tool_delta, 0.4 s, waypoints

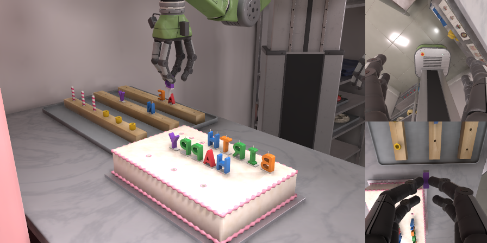R -26 234 924, 0 100 1, 75 0 66, 5, tips 18 -10 147, 18 11 147, -18 19 147, -18 -19 147. L 504 255 909, 0 100 0, -100 0 4, 126, tips 18 74 147, 18 -74 147, -18 -74 147, -18 74 147. Base. Camera 414, 0 36 93, 100 1 0

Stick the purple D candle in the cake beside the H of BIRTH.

R355454501501499500495t500507497i500490496m500500500r500500500 L500500500500500500500 B500500500
